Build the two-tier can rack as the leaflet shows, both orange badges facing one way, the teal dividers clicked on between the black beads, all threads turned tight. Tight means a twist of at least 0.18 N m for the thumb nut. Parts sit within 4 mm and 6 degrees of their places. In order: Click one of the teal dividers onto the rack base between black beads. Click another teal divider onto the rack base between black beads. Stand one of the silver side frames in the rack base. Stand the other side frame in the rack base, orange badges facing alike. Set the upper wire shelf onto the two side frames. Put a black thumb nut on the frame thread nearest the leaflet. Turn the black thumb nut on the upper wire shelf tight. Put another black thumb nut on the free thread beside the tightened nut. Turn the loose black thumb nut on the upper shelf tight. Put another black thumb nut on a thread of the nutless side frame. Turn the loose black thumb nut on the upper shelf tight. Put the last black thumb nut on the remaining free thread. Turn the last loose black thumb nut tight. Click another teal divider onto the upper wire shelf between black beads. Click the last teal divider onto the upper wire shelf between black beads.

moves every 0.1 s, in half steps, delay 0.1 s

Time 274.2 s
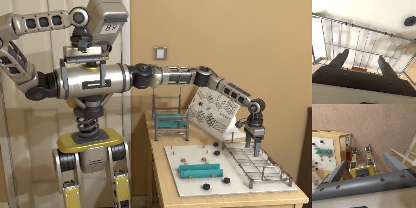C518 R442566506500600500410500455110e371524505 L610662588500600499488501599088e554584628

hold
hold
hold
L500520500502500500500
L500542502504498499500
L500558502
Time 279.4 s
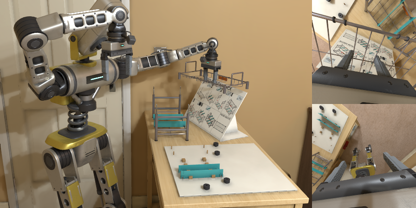C518 R465565541500600500443500418110e402524506 L573608695500600500441500581062e507577700

R499502496 L503498495
hold
hold
hold
hold
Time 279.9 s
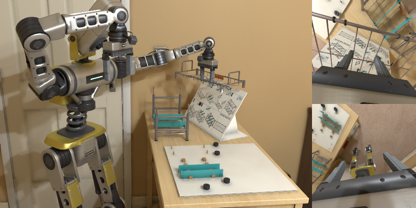C518 R465566542500600500444500417110e404524506 L571608698500600500440500580062e503577703

hold
L500496498
hold
hold
L492498500500492500500
L486498501500480500500
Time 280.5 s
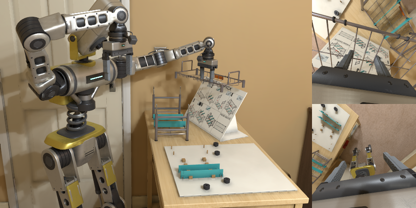C518 R465566542500600500444500417110e404524506 L571608698500600500439500579062e503577703

L479498505500468500500
L472498505500458500500
L467498506500452500500
L462498505500448500500
L463498507500448500500
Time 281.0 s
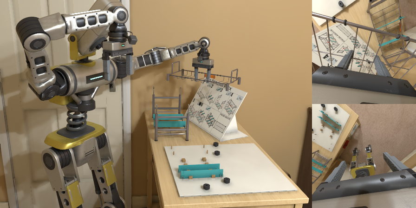C518 R465566542500600500444500417110e404524506 L563608700500600500414500551062e497577708

L465498507500448500500
L466498504500448500500
L464500505500448500500
L465502507500448500500
L465504507500448500500
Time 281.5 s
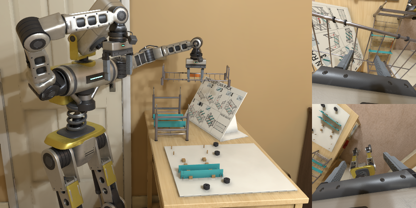C518 R465566542500600500444500417110e404524506 L554609701500600500400500502062e487574714

L464504505500448502500e468502514
L464506505500448502500
L467508506500450500500
L465512507500450500500
L463514507500448500500
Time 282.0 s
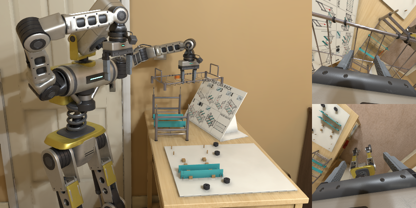C518 R465566542500600500444500417110e404524506 L544611703500600500412500453062e477574718

L465514507500448500500
L467516506498448500500e465502509
L466518504499448502500e469506508
L466516504500448502500
L464516505500448500500
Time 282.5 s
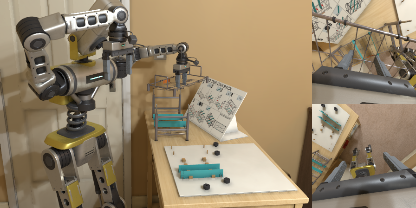C518 R465566542500600500444500417110e404524506 L535617704500600500446500416062e466573721

L464516505500448500500
L465516507500450500500
L467516506500454502500
L470514505500458502500
L478512503500468500500e482506500
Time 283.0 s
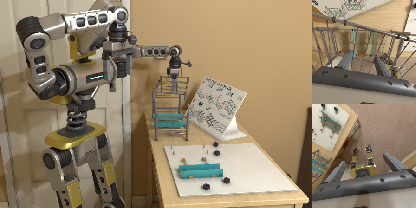C518 R465566542500600500444500417110e404524506 L525622706500600500492500400062e456571722

L488508501500480500500e488510501
L494502500e494500500
hold
L500496500500500500500
hold
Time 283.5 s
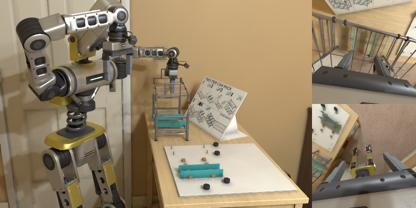C518 R465566542500600500444500417110e404525507 L523624706500600500505500400062e453572722

hold
hold
L500508500500498502500
L498516500
L498516500500498500500
L498510499
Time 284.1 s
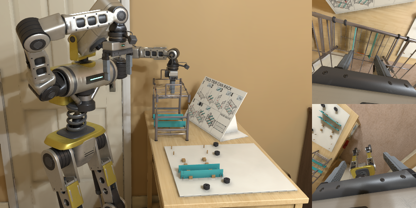C518 R465566542500600500444500417110e404525507 L523626706499600500506500400062e453572722

L500506498
L500504500
L500504500
L500504498
L500504500
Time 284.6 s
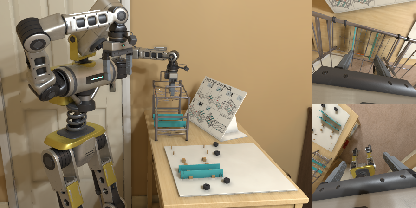C518 R465566542500600500444500417110e404525507 L523628706500600500507500400062e452572722

L499504502500498500500
L498504500499498496500
L497502497500500492500
L496502499502498491500
L496504501500498494500
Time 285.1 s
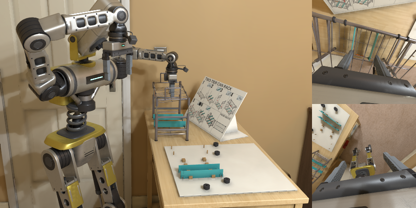C518 R465566542500600500444500417110e404525507 L523630706503600500506500400062e450572722

L496506501
L496508501500498500500
L496508501
L496508501
L498508500500498506500
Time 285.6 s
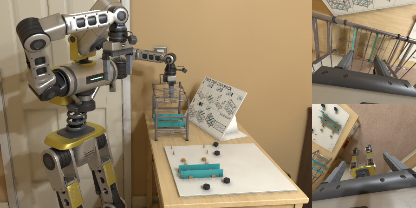C518 R465566542500600500444500417110e404525507 L522632706507600501506501400062e449572722

L500508500499498511500
L500508500499498511500
L500506500498498509500
L500502500
hold
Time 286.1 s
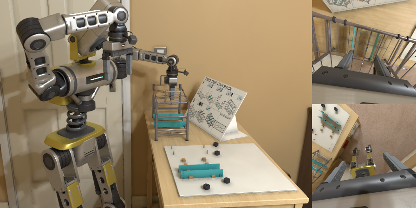C518 R465566542500600500444500417110e404525507 L523635706500600500506500400062e453572722

hold
L500514500e504510501
L500530500499498502500
L500534500
L500524500
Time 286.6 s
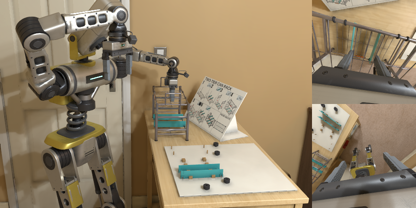C518 R465566542500600500444500417110e404524506 L523638706499600499506499400062e454573722

L500510500
L500502500
hold
hold
L500498500
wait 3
L500500500500500500517
hold
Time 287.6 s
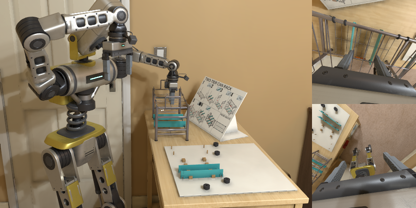C518 R465566542500600500444500417110e404524506 L523642706498600500507500400062e455574722

hold
hold
L500492500
L501474498
L509454487500492500500
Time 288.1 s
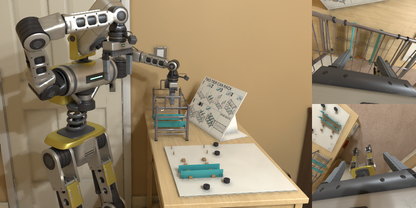C518 R465566542500600500444500417110e404524506 L523641706498600500507500400079e454573722

L527438467500476500500
L549438442500460500500e559502496
L569460421500444500500e592508487
L580482408500434500500e606514480
L583492403500430500500
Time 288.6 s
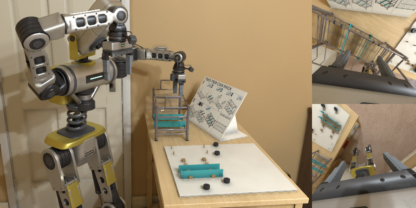C518 R465566542500600500444500417110e404524506 L533627694499600499534500406079e466573721

L583492403500430500500
L582492401500430500500
L581498403500432500500
L578518408500434498500
L570546417500440498500
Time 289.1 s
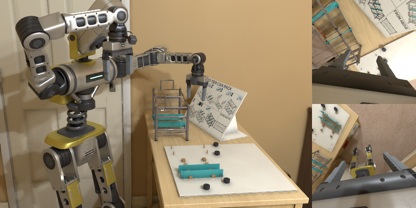C518 R465566542500600500444500417110e404524506 L556625668499600499584500446079e497577708

L559578430500450498500
L549600442500458498500
L543610450500462500500
L542608454500466500500
L539600457500470498500
